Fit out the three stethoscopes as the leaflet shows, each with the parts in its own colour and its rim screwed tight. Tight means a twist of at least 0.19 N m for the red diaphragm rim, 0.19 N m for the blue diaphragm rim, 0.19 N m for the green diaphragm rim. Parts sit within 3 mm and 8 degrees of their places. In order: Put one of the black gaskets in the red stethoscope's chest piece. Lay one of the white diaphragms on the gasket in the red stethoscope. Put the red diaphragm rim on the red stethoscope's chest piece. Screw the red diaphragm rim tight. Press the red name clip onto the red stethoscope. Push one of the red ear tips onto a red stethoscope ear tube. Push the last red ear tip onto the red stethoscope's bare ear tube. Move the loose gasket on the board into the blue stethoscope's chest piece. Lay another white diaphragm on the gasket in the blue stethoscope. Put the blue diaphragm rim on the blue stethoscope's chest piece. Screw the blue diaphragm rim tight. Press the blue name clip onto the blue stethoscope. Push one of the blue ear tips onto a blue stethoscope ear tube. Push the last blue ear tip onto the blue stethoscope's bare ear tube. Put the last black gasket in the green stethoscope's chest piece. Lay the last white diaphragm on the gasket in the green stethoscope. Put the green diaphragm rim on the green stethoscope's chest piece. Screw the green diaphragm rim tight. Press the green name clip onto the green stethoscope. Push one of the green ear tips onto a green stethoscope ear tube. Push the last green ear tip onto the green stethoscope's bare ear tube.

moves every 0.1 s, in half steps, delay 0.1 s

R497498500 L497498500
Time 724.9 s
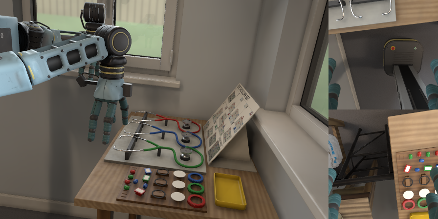C518 R475571410500600501523499597112t519434631i519566631m481566631r481434631e413535368 L442558494499600500477500403112t519566631i519434631m481434631r481566631e423533561

L514498510499500491500e486492512
L538498527495500479500
R496500498 L563496541491500467500
L577496554491502460500
L585494558491502455500
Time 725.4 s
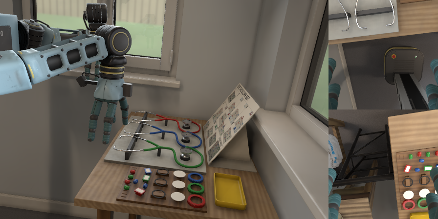C518 R474571410500600501523499597112t519434631i519566631m481566631r481434631e413535368 L449558497510599496477499403112t519566631i519434631m481434631r481566631e419532564

L587494558492502454500
L589496555491500452500
L591498553491502452500e429484535
L589498555489502454500
L589496557489502454500
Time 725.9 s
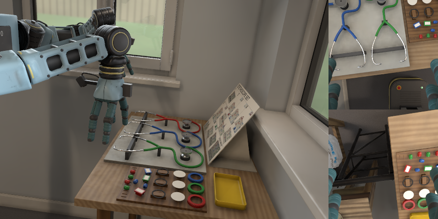C518 R474571410500600501523499597112t519434631i519566631m481566631r481434631e413535368 L468557508538592490476499403112t519566631i519434631m481434631r481566631e405528573

L587494558489500454500
L587496558491500452500e445482516
L587496558491500452500
L587496558491502452500
L587498558489502454500
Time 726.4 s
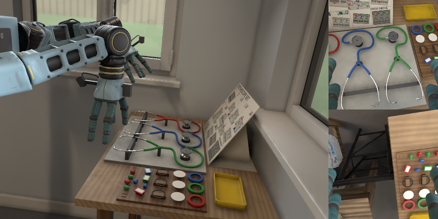C518 R474571410500600501523499597112t519434631i519566631m481566631r481434631e413536368 L487556519563576483475499403112t519566631i519434631m481434631r481566631e394524577

L586500557489502454500
L568500545492500461500
L541500527494500475500
hold
hold
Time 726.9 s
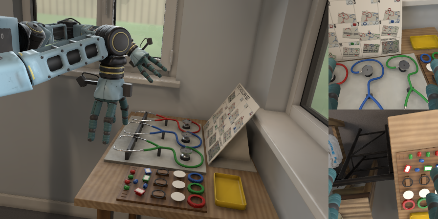C518 R475571410500600501523499597112t519434631i519566631m481566631r481434631e413536368 L502556527579558479474499403112t519566631i519434631m481434631r481566631e390523578

hold
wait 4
L498496497
hold
hold
L496496498
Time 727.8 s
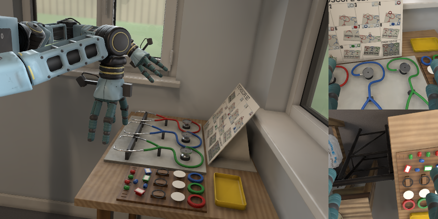C518 R474571410500600501523499597112t519434631i519566631m481566631r481434631e413536368 L502555528580557479474500403112t519566631i519434631m481434631r481566631e390523578

hold
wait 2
L526500513497500485500
L555500530493500473500
L577502544491500462500
L586500550490502458500
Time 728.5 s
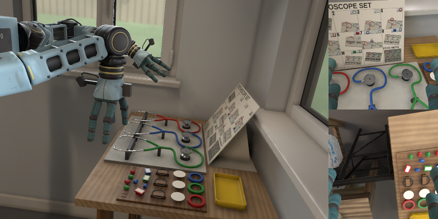C518 R474571410500600501523499597112t519434631i519566631m481566631r481434631e413536368 L507555530584550478474499403112t519566631i519434631m481434631r481566631e391524578

L587500554491502455500
L584498554492502454500
L571498546492502461500
L561500531494502467500
L551500528494502475500
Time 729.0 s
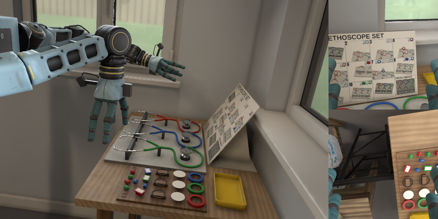C518 R474571410500600501523499597112t519434631i519566631m481566631r481434631e413536368 L524554540594523474473500404112t519566631i519434631m481434631r481566631e397529576

L549500532494500475500
L558504545491498470500
L567506553490498465500
L553508544492498471500
hold
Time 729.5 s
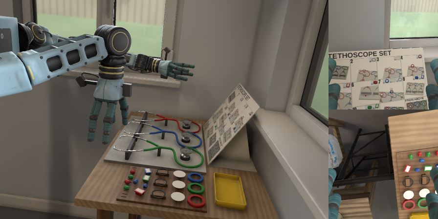C518 R474571410500600501523499597112t519434631i519566631m481566631r481434631e413536368 L536554547596504472472501404112t519566631i519434631m481434631r481566631e405542572

hold
hold
hold
hold
L476504476501492512500
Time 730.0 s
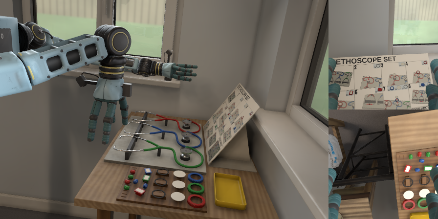C518 R474571410500600501523499597112t519434631i519566631m481566631r481434631e413536368 L539554549596498472473501404112t519566631i519434631m481434631r481566631e408548568

L452508448500488524500e464498518
L430510425501484533500
L420514414500484539500e458522510
L418516411502484540500
L420514414500484542500
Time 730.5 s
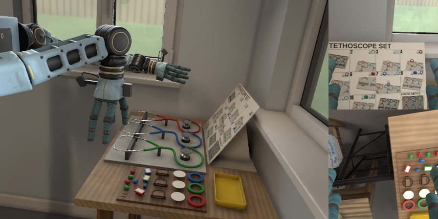C518 R474571410500600501523499597112t519434631i519566631m481566631r481434631e413536368 L530557539597515481482497402112t519566631i519434631m481434631r481566631e402550571

L419516415499484540500
L419518415499484540500
L418518414500484539500
L423518417500484539500
L443510440501488529500
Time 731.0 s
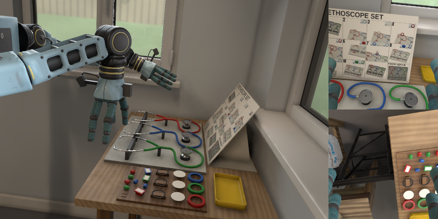C518 R474571410500600501523499597112t519434631i519566631m481566631r481434631e413536368 L515561523591540492494493400112t519566631i519434631m481434631r481566631e400552571

L466506463e522506487
hold
hold
hold
hold
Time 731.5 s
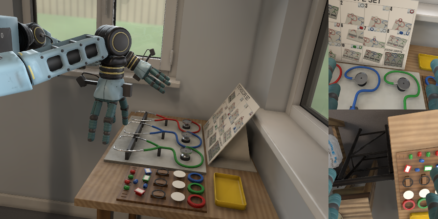C518 R475571410500600501523499597112t519434631i519566631m481566631r481434631e413535368 L509563517587549496499493400112t519566631i519434631m481434631r481566631e403553569

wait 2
L474504477501494512500
L452510453500488524500
L433514432499484533500
L428516421499482537500
L425516418500482539500
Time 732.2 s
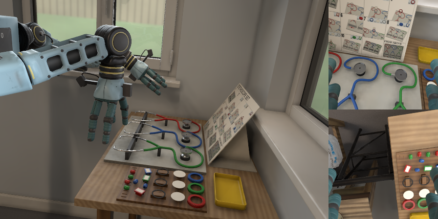C518 R474571410500600501523499597112t519434631i519566631m481566631r481434631e413535368 L504565513582557500504493400112t519566631i519434631m481434631r481566631e407556566

L425516414502482540500e578518430
L422516410502484540500e581500431
L422516410500484542500e581486431
L421516411502482540500e577480429
L425514418500484539500e568478430
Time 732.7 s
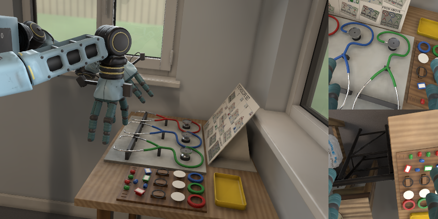C518 R474571410500600501523499597112t519434631i519566631m481566631r481434631e413536368 L489570497564577508517496402112t519566631i519434631m481434631r481566631e420559553

L444510441501488529500
L467504467
hold
hold
hold
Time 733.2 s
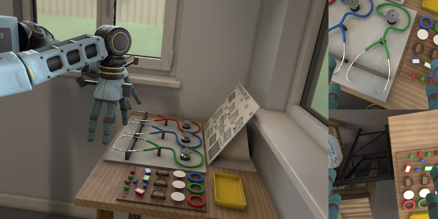C518 R474571410500600501523499597112t519434631i519566631m481566631r481434631e413535368 L479572486549586513525500403112t519566631i519434631m481434631r481566631e429556544

hold
B501500499
B506504491
B516511476
B527517458
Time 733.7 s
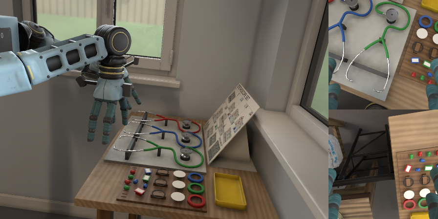C518 R474570409500600501524499597112t519434631i519566631m481566631r481434631e413535368 L479572485549587512524500403112t519566631i519434631m481434631r481566631e431556544

B536522445
B542526437
B545527433
B543526434
B538523442
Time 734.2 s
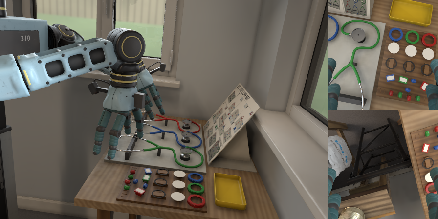C518 R485571391500600501543499590112t519434631i519566631m481566631r481434631e416535362 L505573464550587502504500400112t519566631i519434631m481434631r481566631e468556531

B530518454
B520512470
B508505487
L491496501
hold
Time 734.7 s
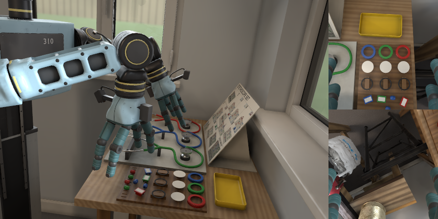C518 R489571376500600501556499583112t519434631i519566631m481566631r481434631e416536358 L520573445549587495490500401112t519566631i519434631m481434631r481566631e493556518

hold
hold
hold
hold
hold
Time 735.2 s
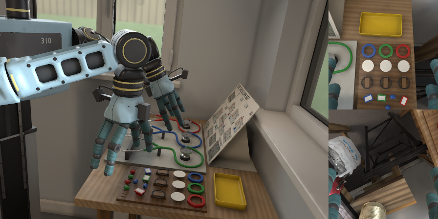C518 R489571376500600501556499583112t519434631i519566631m481566631r481434631e416535358 L519573446550587495490500400112t519566631i519434631m481434631r481566631e493556518

hold
L499532491501500512500e501496502
L503568483502500523500e504492502
L504594475503500532500e506488501
L502604474502500538500e507488495
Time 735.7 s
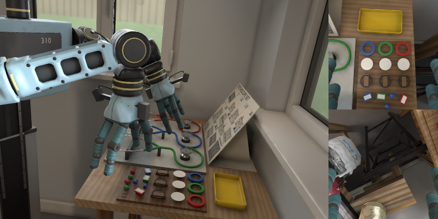C518 R488571376500600501556499583112t519434631i519566631m481566631r481434631e416535358 L519576445546589496490500401112t519566631i519434631m481434631r481566631e493556518

L501606470502500538500
L498600470501500536500
L497574475500500527500
hold
hold
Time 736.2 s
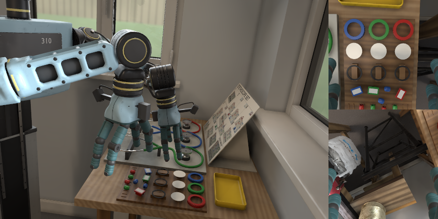C518 R488571376500600501556499583112t519434631i519566631m481566631r481434631e416535358 L519596439523597498490500400112t519566631i519434631m481434631r481566631e493556515

hold
hold
hold
L490520490502500506500t500494500i500506500m500506500r500494500
L482540478501500512500t500488500i500512500m500512500r500488500
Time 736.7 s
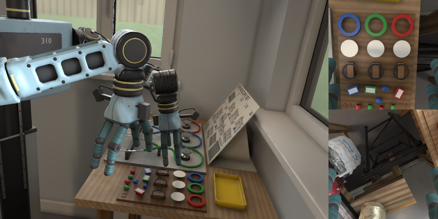C518 R488571376500600501556499583112t519434631i519566631m481566631r481434631e416535358 L519599439520598497490499400112t519566631i519434631m481434631r481566631e493557514

L477554470501500516500t500488500i500512500m500512500r500488500
L471558466500500517500t500489500i500511500m500511500r500489500
L471560466501500519500t500489500i500511500m500511500r500489500
L470562467501500519500t500489500i500511500m500511500r500489500
L471562466501500519500t500489500i500511500m500511500r500489500
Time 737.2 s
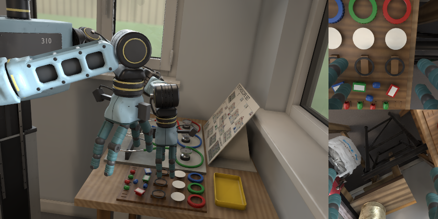C518 R488571376500600501556499583112t519434631i519566631m481566631r481434631e416535358 L514610433509600499490500400081t519548631i519451631m481451631r481550631e492561509

L471560466500500517500t500489500i500511500m500511500r500489500
L477544474501500512500t500489500i500511500m500511500r500489500
Lt500495500i500511500m500511500r500489500
Lt500495500i500505500m500505500r500495500
Li500505500m500505500r500495500
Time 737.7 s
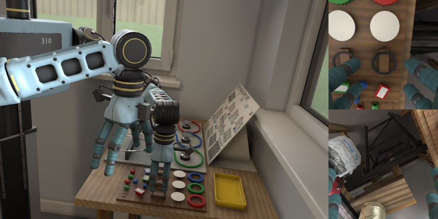C518 R488571376500600501556499583112t519434631i519566631m481566631r481434631e416535358 L510619428500600500490500400052t519534631i519466632m481466632r481534632e490564502

Lt500493499i500507499m500507499r500493499
Lt500499499i500501499m500501499r500499499
L497500500i500501500m500501500r500499500
L497510500t500502500
L498522501
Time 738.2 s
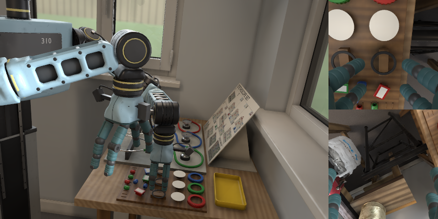C518 R488571376500600501556499583112t519434631i519566631m481566631r481434631e416535358 L509619428500600500490500400045t519531631i519470631m481470631r481531631e490565502

L498532501
L501536502
L501536502
L503536500
L501526502
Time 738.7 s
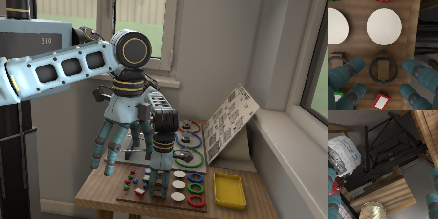C518 R488571376500600501556499583112t519434631i519566631m481566631r481434631e416535358 L510626428500600500490500400045t519531631i519470631m481470631r481531631e489566502

L500514500
hold
hold
hold
Lt500496501i500506500m500506500r500495500
hold
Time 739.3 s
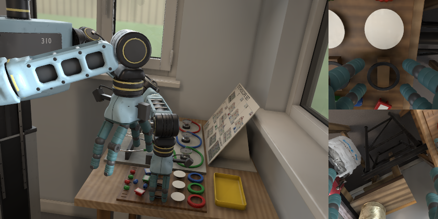C518 R488571376500600501556499583112t519434631i519566631m481566631r481434631e416535358 L510628428500600500490500400045t519531631i519470631m481470631r481530631e488567501

Lt500495500r500494500
Lt500494500i500506500m500506500r500494500
Lt500494500i500506500m500506500r500494500
Lt500495500i500506500m500506500r500494500
Lt500494500i500506500m500506500r500494500
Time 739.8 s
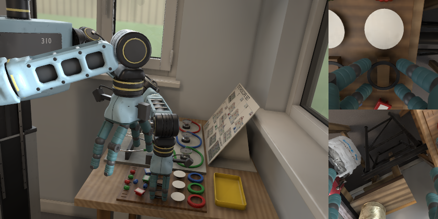C518 R488571376500600501556499583112t519434631i519566631m481566631r481434631e416535358 L510628428500600500490500400028t519523631i519478631m481478631r481522631e488567502

Lt500499499i500502499m500502499r500498499
Lt500496499i500506498m500506498r500494498
Lt500493498i500511496m500511496r500489496
Lt500494498i500510497m500510497r500490497
Li500508497m500508497r500492497
Lt500495499i500508498m500508498r500492498
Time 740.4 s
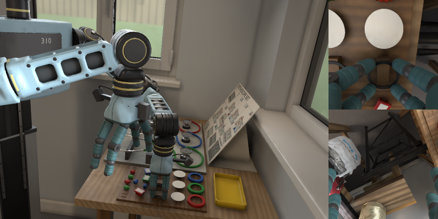C518 R488571376500600501556499583112t519434631i519566631m481566631r481434631e416535358 L510628428500600500490500400018t519518630i519483630m481484630r481517630e488567502

Li500508498m500508498r500492498
Lt500496499
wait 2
L498502501t500499500i500504499m500504499r500496499
L498498501t500507501i500495501m500494501r500505501
L494490502t500516501i500484501m500484501r500515501
L490484502t500518501i500480501m500480501r500519501
L482474503i500483501r500517501
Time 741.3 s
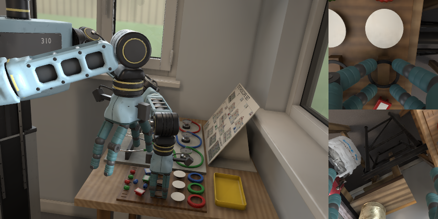C518 R488571376500600501556499583112t519434631i519566631m481566631r481434631e416536358 L510627428500600500490500400023t519521631i519482630m481482630r481519630e488567502

L477466502r500509500
L475466503i500496500
L477470502i500499500
L482480503
hold
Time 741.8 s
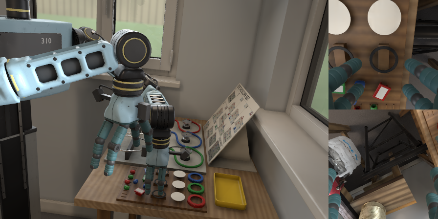C518 R488571376500600501556499583112t519434631i519566631m481566631r481434631e416535358 L506622428500600499490499400052t519534631i519466631m481466631r481534631e489566503

L494494502
hold
hold
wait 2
Lt500505501i500495501m500495501r500505501
Lt500515502i500485502m500485502r500515502
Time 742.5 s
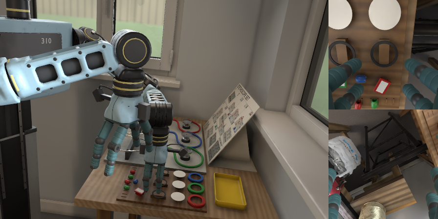C518 R488571376500600501556499583112t519434631i519566631m481566631r481434631e416535358 L505620428500600500490500400052t519534631i519466631m481466631r481534631e489566504

Lt500525501i500475501m500475501r500525501
Lt500525499i500473499m500473499r500527499
Lt500518498i500480498m500480498r500520498
hold
hold
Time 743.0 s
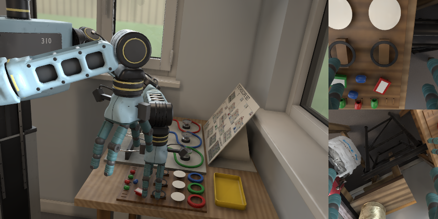C518 R488571376500600501556499583112t519434631i519566631m481566631r481434631e416535358 L505620428500600500490500400111t519564631i519437632m481437632r481563632e489566504

hold
L497502500t500495500i500505500m500506500r500494500
L499504498t500488500i500512500m500512500r500488500
L499506498t500488500m500512500r500488500
L498506501t500489500i500510500m500511500r500489500
L498506501t500489500i500510500m500511500r500489500
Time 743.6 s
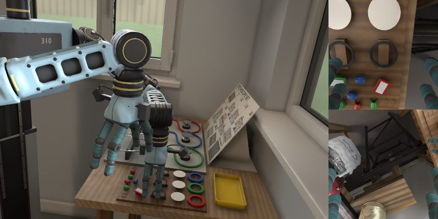C518 R488571376500600501556499583112t519434631i519566631m481566631r481434631e416535358 L505621428500600500490500400096t519555631i519444632m481444631r481556631e489566503

L498506501t500488500i500510500m500511500r500489500
Lt500489500i500510500m500511500r500489500
Lt500489500i500510500m500511500r500489500
Lt500495500i500510500m500504500r500491500
Lt500496500i500508500m500505500r500496500
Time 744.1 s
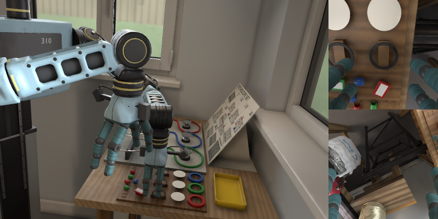C518 R488571376500600501556499583112t519434631i519566631m481566631r481434631e416535358 L505622428500600500490500400066t519539631i519457632m481459631r481541631e489566503

Li500504500m500504500r500496500
Li500501500m500502500
Lt500495499i500506499m500507499r500492499
Lt500498499i500503499m500503499r500497499
L498500501t499500500i500501500m500501500r500501500
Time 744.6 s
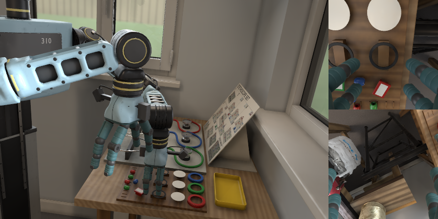C518 R488571376500600501556499583112t519434631i519566631m481566631r481434631e416535358 L505622428500600500490500400054t519535631i519464632m481464631r481534631e489566503

Lt500502500i500499500r500503500
hold
Lt500501500
L497498502
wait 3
L517504500
L535508498
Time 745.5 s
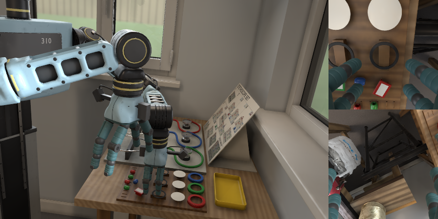C518 R488571376500600501556499583112t519434631i519566631m481566631r481434631e416535358 L505622428500600500490500400053t518535631i519466631m481465631r481535631e489566504

L551510496
L553512495
L539516497
L522520499
L509522499
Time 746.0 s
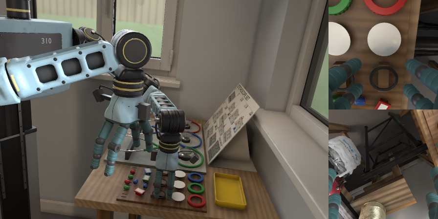C518 R488571376500600501556499583112t519434631i519566631m481566631r481434631e416535358 L514625427499600500490500400053t518535631i519466631m481465631r481535631e489565501

L502522499
hold
L498508501
hold
hold
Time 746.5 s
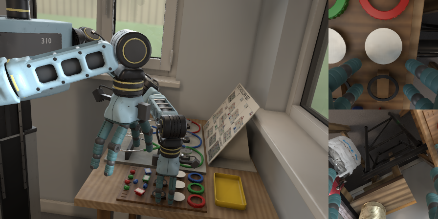C518 R488571376500600501556499583112t519434631i519566631m481566631r481434631e416535358 L515629427500600500490500400053t518535631i519466631m481465631r481535631e489566500

hold
Lt500495500i500505500m500505500r500495500
hold
Lt500495500i500505500m500505500r500495500
Lt500499500r500498500
Lt500495500i500508499m500508499r500492499
Lt500498500i500503500m500503500r500497500
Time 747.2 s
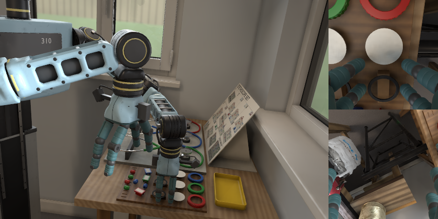C518 R488571376500600501556499583112t519434631i519566631m481566631r481434631e416535358 L515629427500600500490500400044t518530631i519470631m481470631r481530631e489566500

Lt500495499i500508498m500508498r500493498
Lt500501500i500498500m500500499r500499500
Lm500500499
Lm500500501
Lm500501500
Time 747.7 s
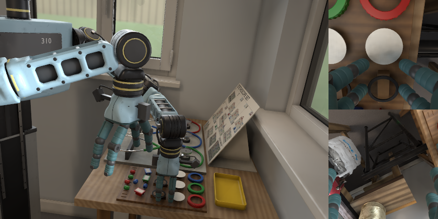C518 R488571376500600501556499583112t519434631i519566631m481566631r481434631e416535358 L515629427500600500490500400037t518527631i519474631m481471631r481529631e489566500

hold
Lm500501500
hold
L497492500
L497482500m500502500r500498500
L497474500
L497468500
